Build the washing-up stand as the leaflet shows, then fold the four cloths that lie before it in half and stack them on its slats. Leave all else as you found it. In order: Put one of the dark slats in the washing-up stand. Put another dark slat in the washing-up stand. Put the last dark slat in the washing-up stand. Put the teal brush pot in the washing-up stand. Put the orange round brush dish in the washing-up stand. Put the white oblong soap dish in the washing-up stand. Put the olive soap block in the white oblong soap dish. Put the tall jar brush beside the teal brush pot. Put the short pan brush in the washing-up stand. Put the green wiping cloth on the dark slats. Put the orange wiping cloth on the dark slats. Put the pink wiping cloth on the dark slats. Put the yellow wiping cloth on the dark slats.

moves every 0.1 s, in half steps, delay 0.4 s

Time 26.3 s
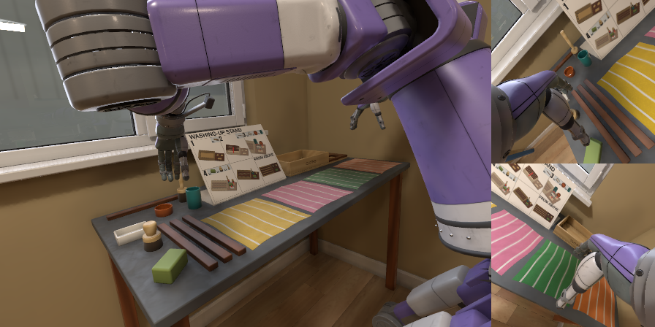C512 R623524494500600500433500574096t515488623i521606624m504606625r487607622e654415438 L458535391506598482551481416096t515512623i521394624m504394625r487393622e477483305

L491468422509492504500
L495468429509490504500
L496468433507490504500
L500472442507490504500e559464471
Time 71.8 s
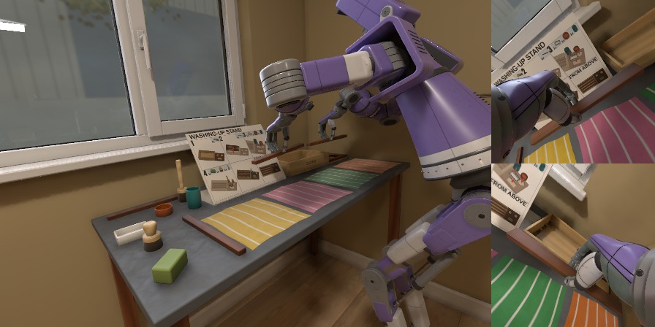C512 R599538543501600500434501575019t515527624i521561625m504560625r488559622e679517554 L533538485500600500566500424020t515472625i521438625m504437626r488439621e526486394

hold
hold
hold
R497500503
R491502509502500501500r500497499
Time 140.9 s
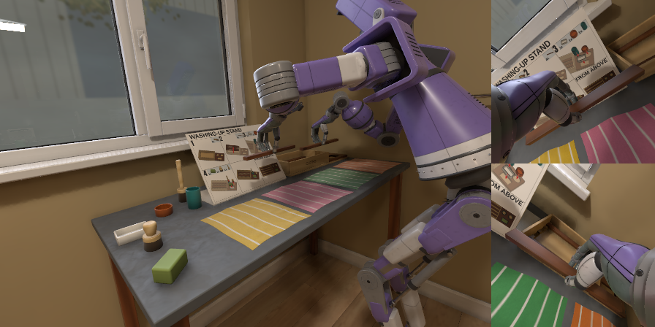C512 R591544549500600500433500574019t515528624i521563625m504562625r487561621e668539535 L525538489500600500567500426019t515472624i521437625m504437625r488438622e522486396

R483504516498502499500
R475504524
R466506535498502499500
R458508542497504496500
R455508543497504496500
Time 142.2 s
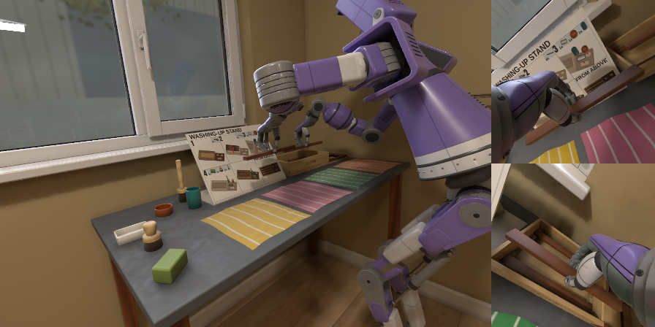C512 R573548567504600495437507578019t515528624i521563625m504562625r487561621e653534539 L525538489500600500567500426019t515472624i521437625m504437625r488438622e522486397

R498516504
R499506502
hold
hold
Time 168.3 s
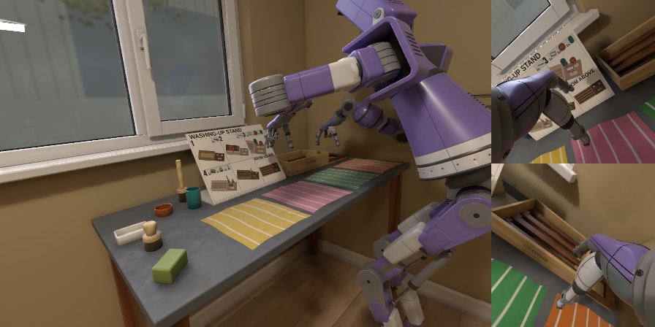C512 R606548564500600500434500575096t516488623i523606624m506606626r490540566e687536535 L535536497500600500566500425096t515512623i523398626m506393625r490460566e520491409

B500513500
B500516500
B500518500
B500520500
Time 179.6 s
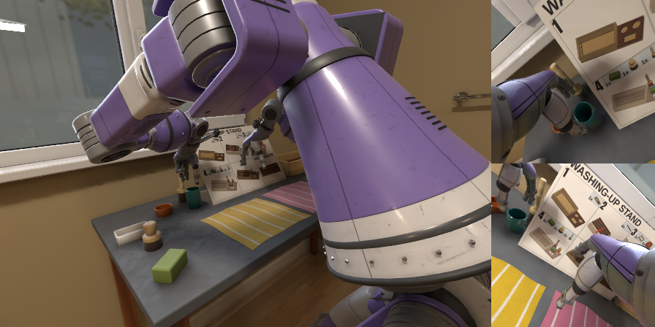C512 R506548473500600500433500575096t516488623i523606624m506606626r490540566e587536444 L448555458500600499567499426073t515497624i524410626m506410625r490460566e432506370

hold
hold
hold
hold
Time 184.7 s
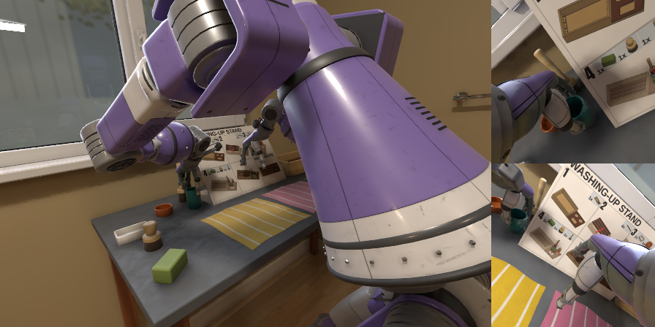C512 R506548473500600500433500574096t516488623i523606624m506606626r490540566e587536444 L448566458500600500567500426060t515490624i524414626m506417625r490460566e434510370

Li500505500m500500499
Li500505500
Li500505500
Li500506500
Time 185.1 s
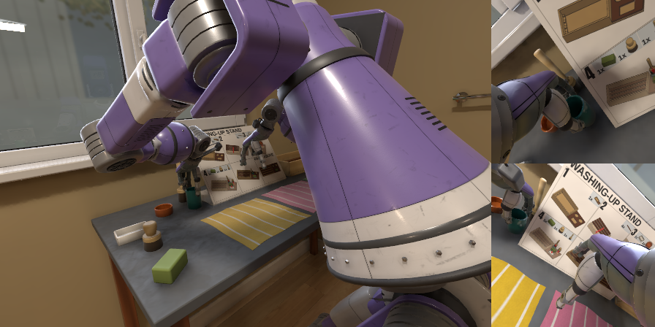C512 R506548473500600500433500574096t516488623i523606624m506606626r490540566e587536444 L448566458500600500567500426052t515487624i523418626m506423626r490460566e434510370

Lt500495500i500503499m500501500
Lt500489499i500504499m500504500r500500498
Lt501484498i499506498m500506499r500500497
Li499508499m500506499r500500497
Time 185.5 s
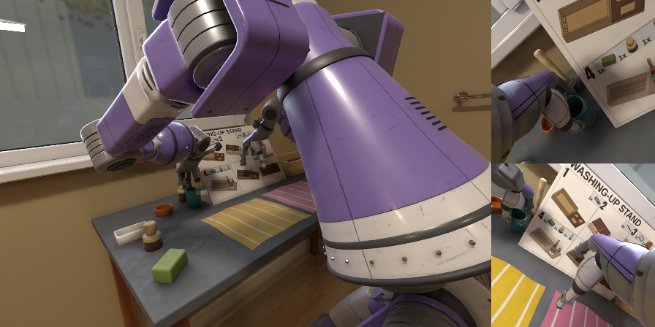C512 R506548473500600500433500574096t516488623i523606624m506606626r490540566e587536444 L448566458500600500567500426051t515489624i524423626m506423625r490460566e434510370

Lt501485498i499510498m500507498r500500497
Li499510499r500500497
Lr500500497
Li499509499m500507499r500500497
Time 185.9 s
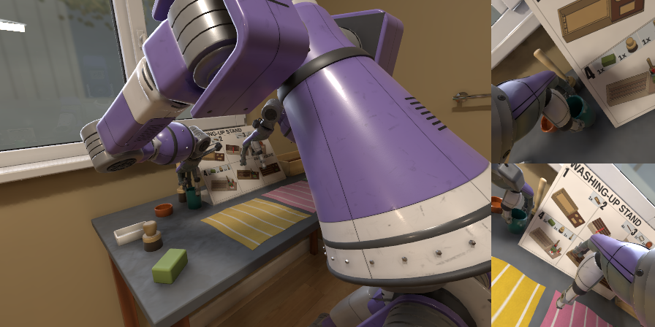C512 R506548473500600500433500575096t516488623i523606624m506606626r490540566e587536444 L448566458500600500567500426048t515487624i524424625m506424625r490460564e434510370

hold
Lr500499497
hold
L500496500
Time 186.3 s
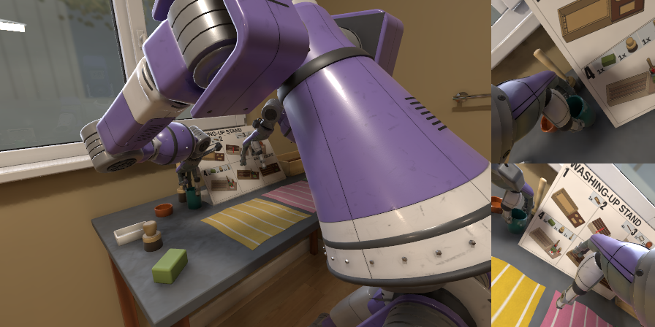C512 R506548473500600500433500574096t516488623i523606624m506606626r490540566e587536444 L448566458500600500567500426047t515487624i524425625m506424625r490460561e434510370

L500490500r500499499
L499478498
L499466496
L501450494
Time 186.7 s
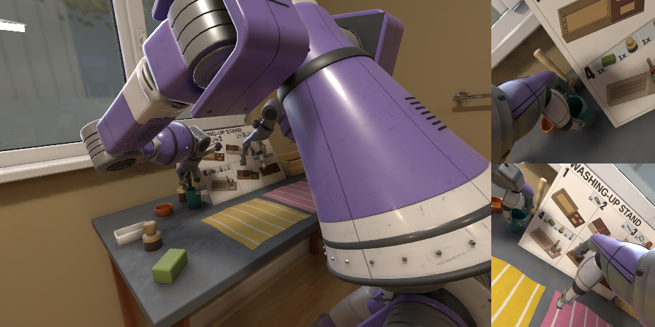C512 R506548473500600500433500574096t516488623i523606624m506606626r490540566e587536444 L448566458500600500567500426047t515487624i524425626m506424625r490459557e434510370

L500436493
L498432487e482466496
L495436476500500503500e479466488
L493446463e477472475
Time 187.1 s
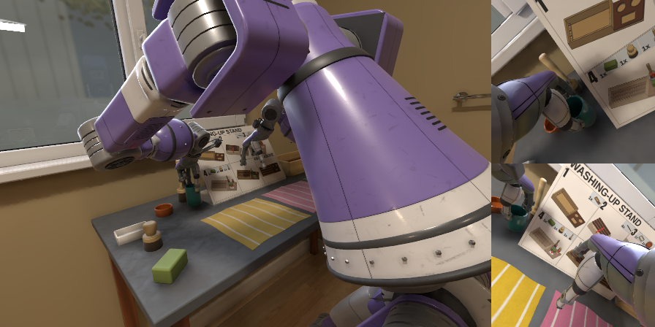C512 R505548473500600500433500574096t516488623i523606624m506606626r490540566e587536444 L448561458500600500567500426047t515487624i524425626m506424625r490458556e433509370

L493458449
L488464439
L488470435499500498500
L486472433
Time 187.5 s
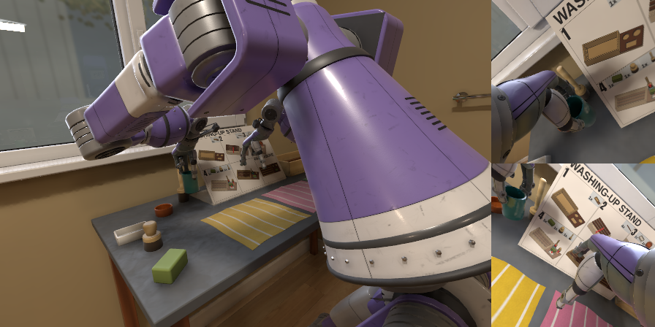C512 R506548473500600500433500574096t516488623i523606624m506606626r490540566e587536444 L447548455499600501567501426047t515487624i524425626m507424625r490458556e430502368

L487472431
L484474433
L478480435e482478434
L470486438
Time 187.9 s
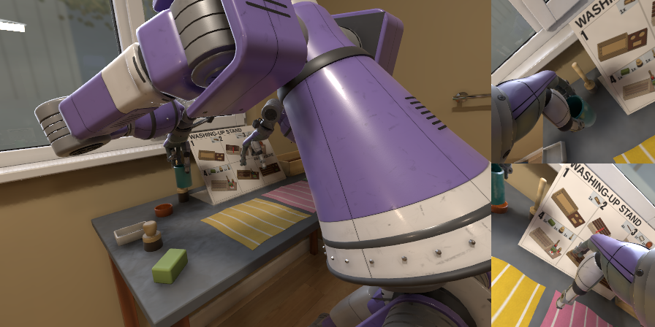C512 R506548473500600500433500574096t516488623i523606624m506606626r490540566e587536444 L445540443499600501567501426047t515487624i524425626m507424625r490458556e424499358

L464492440
L457496440
L455500441
L455498441
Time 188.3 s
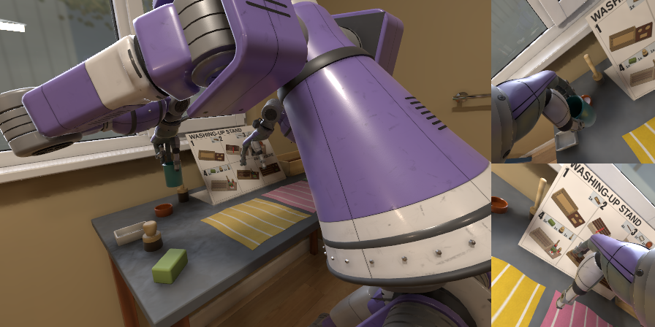C512 R506548473500600500433500574096t516488623i523606624m506606626r490540566e587536444 L441534428499600501567501426047t515487624i524425626m507424625r490458556e420496344

L454498440
L454500440
L455500441
L452500441
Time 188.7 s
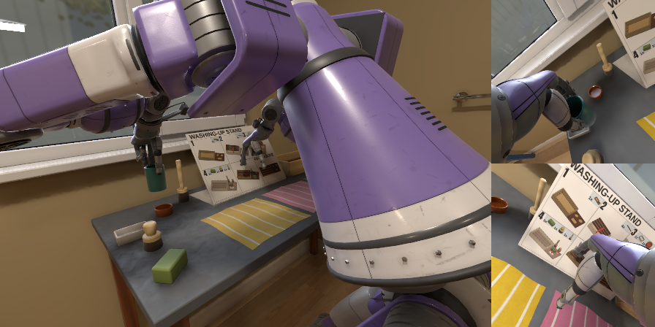C512 R505548473500600500433500574096t516488623i523606624m506606626r490540566e587536444 L432533415499600500567501426047t515487624i524425626m507424625r490458556e419492327

L453498442
L452498441
L455500441
L459500446
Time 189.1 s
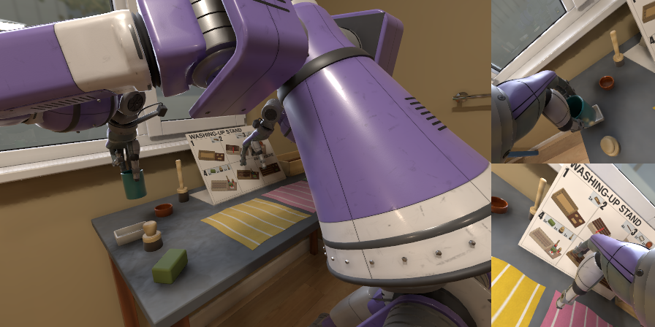C512 R505548473500600500433500574096t516488623i523606624m506606626r490540566e587536444 L422533402499600500567501426047t515487624i524425626m507424625r490458556e422488309

L467500457
L475500469
L483498480
L492498489
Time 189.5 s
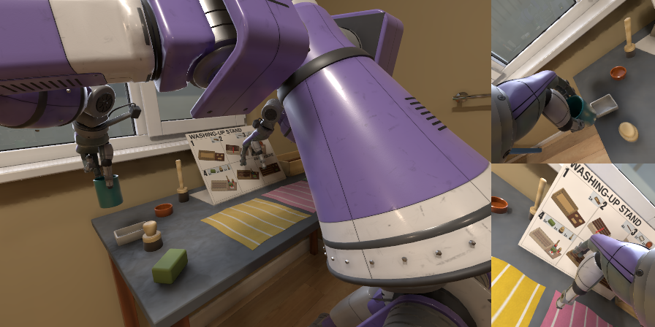C512 R506548473500600500433500574096t516488623i523606624m506606626r490540566e587536444 L412533389499600500567500426047t515487624i524425626m507424625r490458556e427482295

hold
L500500500
hold
hold
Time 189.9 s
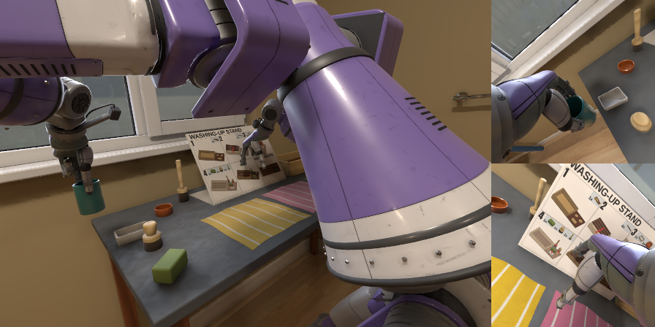C512 R506548473500600500433500574096t516488623i523606624m506606626r490540566e587536444 L406533382499600500567500426047t515487624i524425626m507424625r490458556e431478289

hold
R495500496t499508501i500494501m500497499
R489500491500498500500t499510501i500492501m500492499 Lt502485498m499508497r500499500
R477502482t500509501i500492501m500489500
R466502473500496500500i500494500m500494500
R452502461500494500500t500503500i500499500m500499500
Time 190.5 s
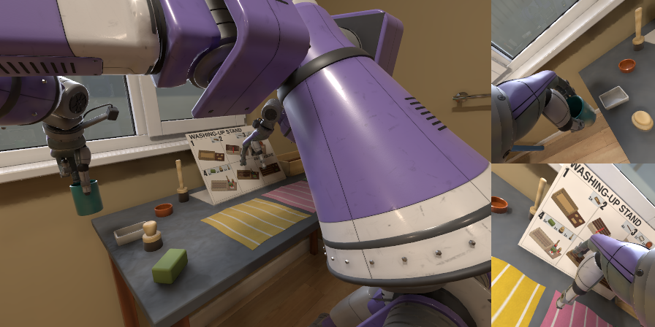C512 R505548473500600500433500574096t516488623i523606624m506606626r490540566e587536444 L406533381499600500567500426047t515487624i524425626m507424625r490458556e432478288

R444502454500494500500t500508501i500497501m500497501r500500499
R438504448500494500500t499500500i501499500m500498500r500501500 Lt500484498m500506498
R438502448500494500500t500498500
R438502448500492500500
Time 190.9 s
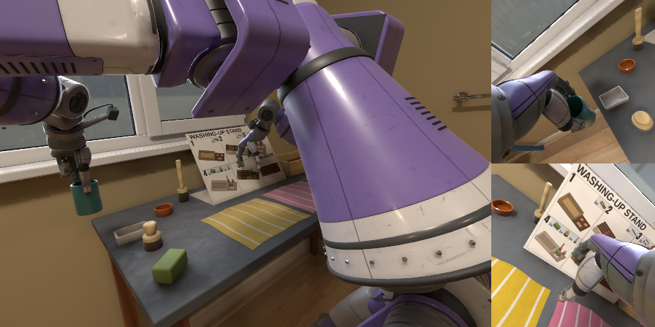C512 R501549469500600500432500573083t515498624i523596625m506596625r490540566e582538444 L406533381499600500567500426047t516487624i524425626m506425624r490457556e432478288

R437502450500492500500
R437504450500494500500r500499500
R439504450500494500500
R439502450498494501500
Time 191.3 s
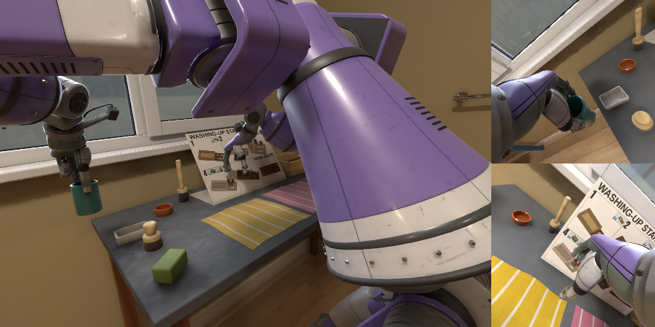C512 R488549459500600500429500570078t515501625i524594626m506594625r490541566e569541443 L406533381499600500567500426047t516487624i524425626m506425624r490457556e431478288

R438502448498492501500e445496485
R439504453500492500500e451484503
R436504460501494502500e451472518
R433508479500494503500e454466528
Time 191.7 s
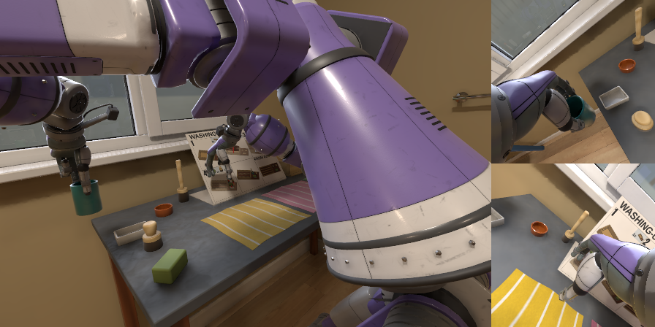C512 R474550448501600500425500566080t515500624i524594625m506594625r490540566e555542439 L406533381499600500567500426047t516487624i524425626m506425624r490457556e431478288

R432512497498494501500e458462530
R429514511498494501500e456466517
R426514521498494501500e455472503
R425516527
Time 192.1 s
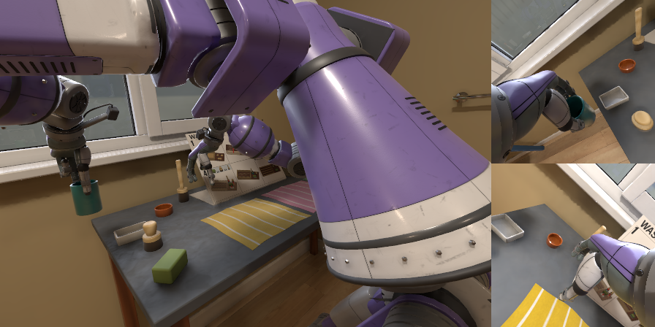C512 R460551438501600501422500563080t515500624i524594625m506594625r490540566e543539439 L406533381499600500567500426047t516487624i524425626m506425624r490457556e432478288

R424514525501494502500
R426516524501494502500
R432518525500496503500
R442528522500496503500
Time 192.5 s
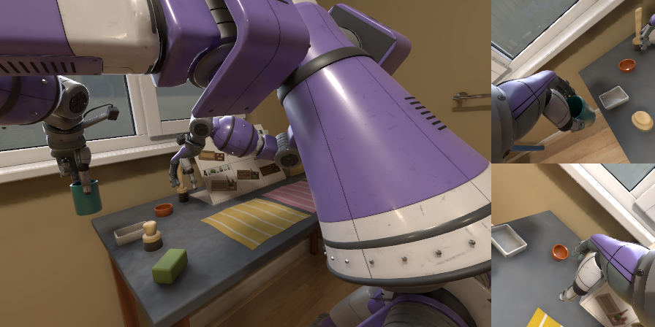C512 R445554439501600500419501559080t515500624i524594625m506594625r490540566e533532443 L406533381499600500567500426047t516487624i524425626m506425624r490457556e432478288

R457540516e475482496 Lt499484498
R476546508e491488504
R491544504e501498502
R500534503
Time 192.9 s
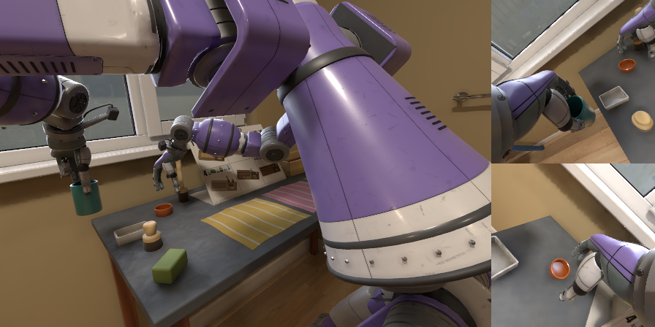C512 R429558445501600500417501556080t515500624i524594625m506594625r490540566e522526440 L406533381499600500567500426047t516487624i524425626m506425624r490457556e432478288

R501522502
R500510500
R500504500500498500500 Lt502484498
hold
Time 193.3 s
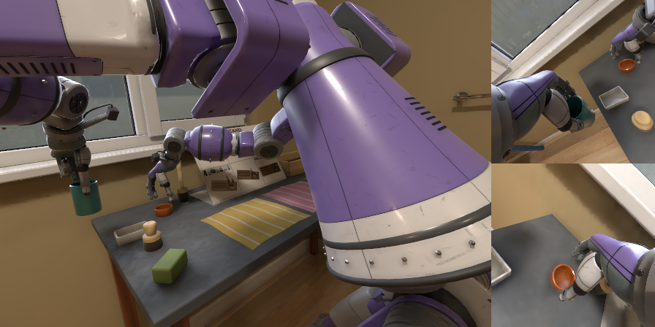C512 R423566447501600500417500555080t515500624i524594625m506594625r490540566e518523439 L406533382499600500567500426047t514487624i524425626m506424624r490457556e432478288

hold
R502504499
R502510499
R500520500
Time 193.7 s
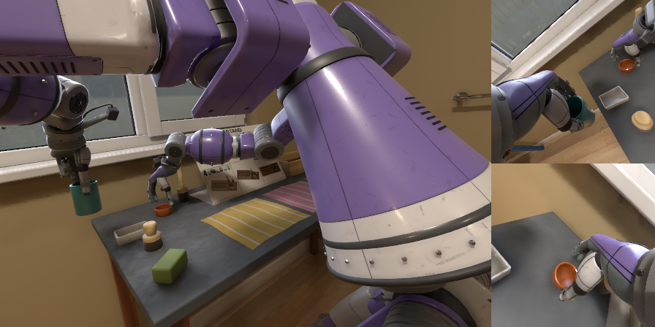C512 R423569447500600500416500555080t515500624i524594625m506594625r490540566e519524439 L406533381499600500567500426047t514487624i524425626m506424624r490457556e432478288

R500526500
R500522500
R500514500e502498503
Re502496506
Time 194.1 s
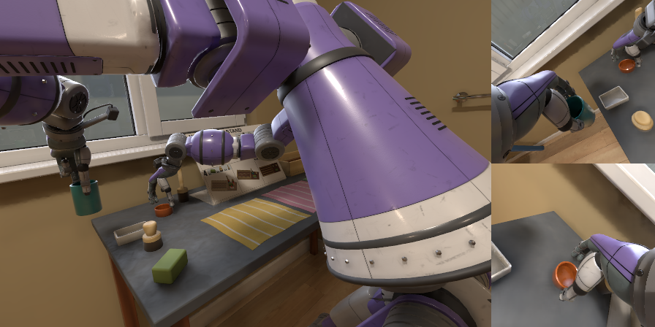C512 R423570447500600500416500554080t515500624i524594625m506594625r490540566e519524439 L406533381499600500567500426047t514487624i524425626m506424624r490457556e432478288

hold
R500500500498502501500
hold
R500500500500500500500
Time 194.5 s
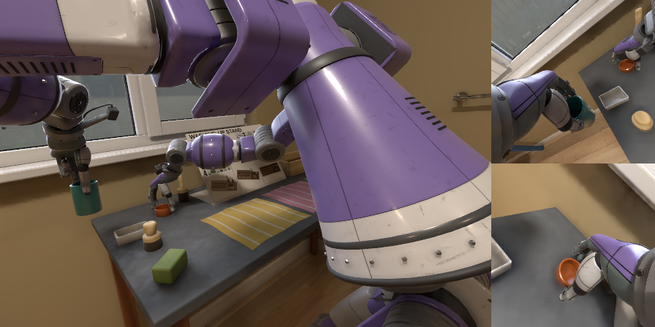C512 R423575447500600500416500554080t515500624i524594625m506594625r490540566e519525438 L406533381499600500567500426047t514487624i524425626m506424624r490457556e432478288

R500500500t500502500i500497500m500497500
Rt500505500i500495500m500495500
Ri500495500m500495500
Rt500504500i500495500m500495500
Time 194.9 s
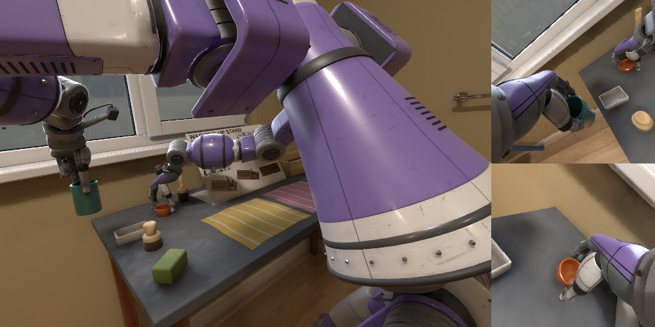C512 R423575447500600500417500555080t515500624i524594625m506594625r490540566e519525438 L406533381499600500567500426047t514487624i524425626m506424624r490457556e432478288

Rt500504500i500495500m500495500
Rt500504500i500495500m501495500
Rt500504500i500495500m501495500 Lt503484498i498509498
Rt500504500i500495500m500495500
Rt500504500i500495500m500495500
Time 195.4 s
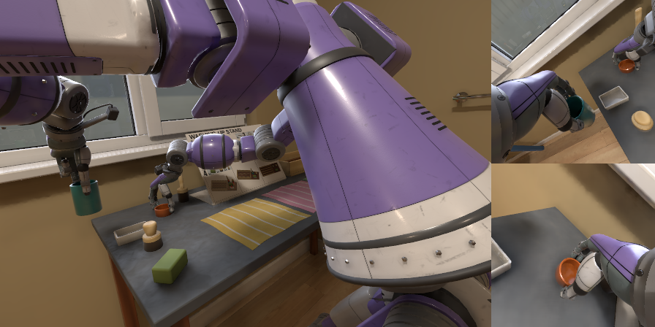C512 R423575447500600500416500555069t515504624i524588625m506589625r490540566e519525438 L406533381499600500567500426047t514487624i524425626m506424624r490457556e432478288

Rt500499500i499500500m500495500
Rt500505500i499498500m500499500r500500499
Rt500511500i499496500m500497500r500500497 Lt500484498m501506499
Rt501517499i500493500m500495499
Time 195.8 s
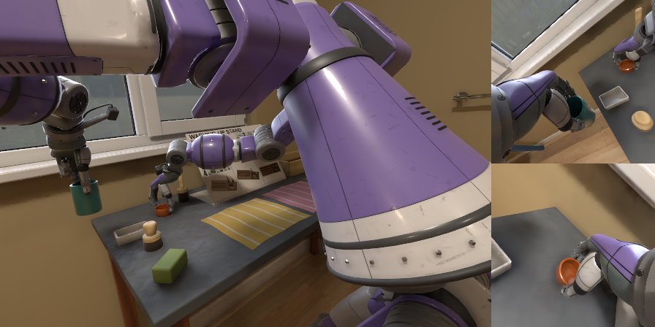C512 R423575447500600500416500555059t515509624i524582625m507583625r490540566e519525438 L406533381499600500567500426047t516487624i523425625m506425624r490457556e432478288

Rt501515499r500500497
Rt501515498i500491499m500492498r500500497
Ri499491499
Rr500500497
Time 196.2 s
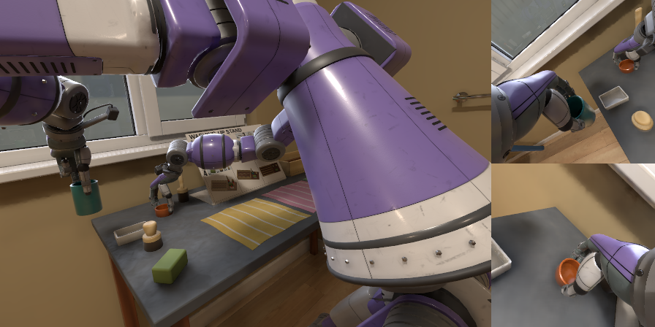C512 R423575447500600500416500555056t515510625i523581625m506581625r490540564e519525438 L406533381499600500567500426047t516487624i523425625m506425624r490457556e432478288

Ri499492499
R500494500r500501497
R502484499 L502498503
R502470499 L506498505
R503458498r500501498 L509500509
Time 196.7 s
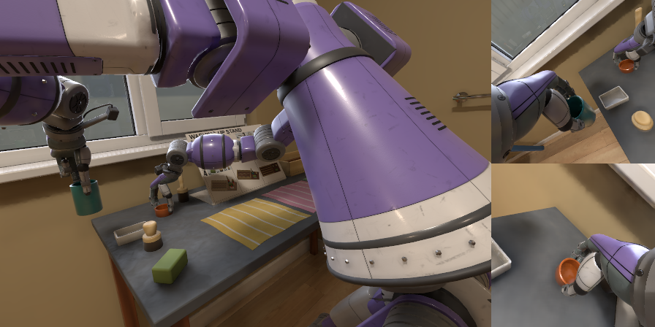C512 R423575447500600500416500555055t515510624i524580625m507581625r490540560e519525438 L406533381499600500567500426047t515487624i523425625m506425624r490457556e432478288

R510446493 L510500510
R519442489 L512500513
R536450484500502500500r500502499 L513498515
R552462480500504500500e534510523 L513498515
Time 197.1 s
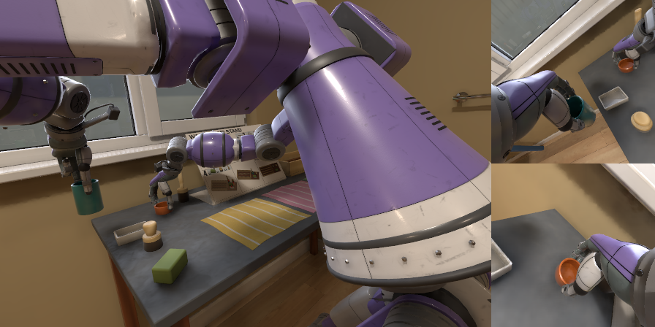C512 R423572447500600500416500555055t515510624i524580625m507581625r490541558e519524439 L406533382500600500567500426047t515487624i523425625m506425624r490457556e431478289

R563472474500506500500e540514521 L513500515t500484498i500508499
R566476472500506500500 L513500515
R568478471499506498500 L513500515
R568480471500506497500 L513498515
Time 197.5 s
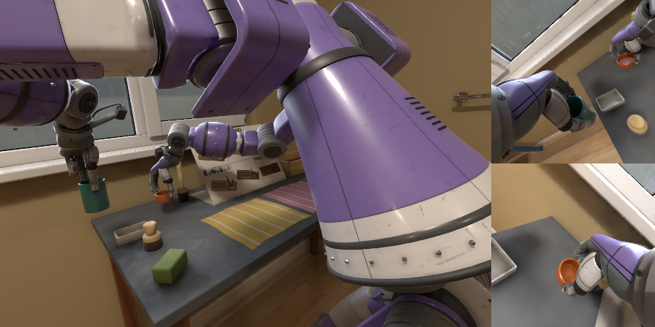C512 R428560444499600500417500555055t515510624i524580625m507581625r490542556e522524442 L409533385499600500567500426047t515487624i523425625m506425624r490457556e430479291

R568482481500506497500 L513498515
R567484491499506498500 L512500513
R566490509499506498500 L513500515e491498511
R565494529499508498500 L515500514e492500516
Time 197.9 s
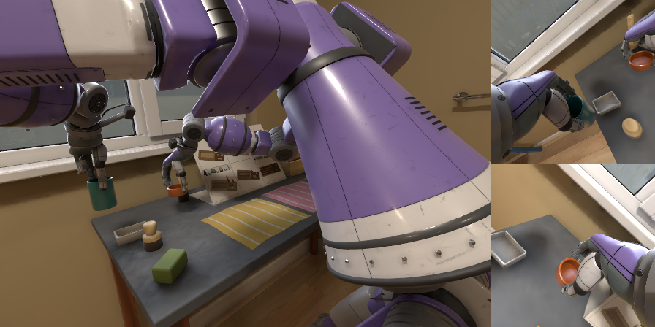C512 R442554439499600500419499559055t515510624i524580625m507581625r490544555e532528446 L412533388499600500567500426047t515487624i524425626m507424625r490457556e428481294

R564498540499508498500 L513498515
R562500544499508498500e561494527 L513500515
R563502546500508497500 L513500515
R563500546500508500500 L513498515
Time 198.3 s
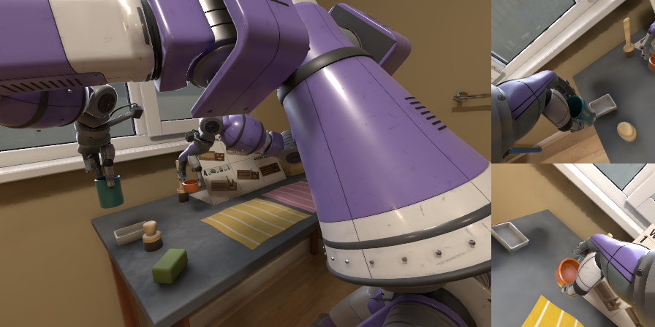C512 R456551437499600501422499563055t515510624i524580625m507581625r490544555e541531448 L415533391500600500567500426047t515487624i524425626m507424625r490457556e426482297

R563500546500508500500 L513498515
R564500548500508500500 L513498515
R560500546499508498500 L513500515
R560500546500508497500e568478515 L512500513
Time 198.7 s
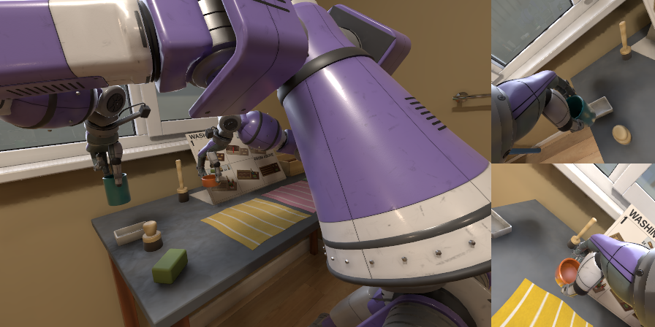C512 R468551445499600500425500567055t515510624i524580625m507581625r490544555e554531454 L417533394500600500567500426047t515487624i524425626m507424625r490457556e425484300

R550500538502506499500e559476514 L511500512
R541500530500504500500 L509500509
R527500520500504500500 L506500505
R517500513t502516499 L505498504t502484498m500507498
